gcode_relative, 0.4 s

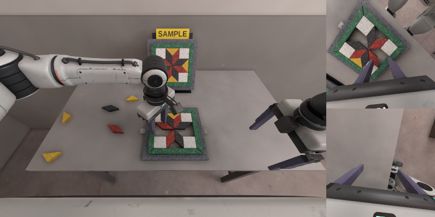R 300 -340 86, 0 0 -100, -100 0 0, 128. L 395 19 54, 0 -1 -100, -76 65 0, 55. Base. Head 0 53. Camera 144 0 496, 61 0 -79, 0 -100 0

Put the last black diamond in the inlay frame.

T1 G91 G1 X0.0 Y0.0 Z0.0 A0.0 B0.0 C0.0 S128.0
T2 G91 G1 X43.1 Y85.9 Z0.2 A-0.1 B0.0 C4.9 S55.2
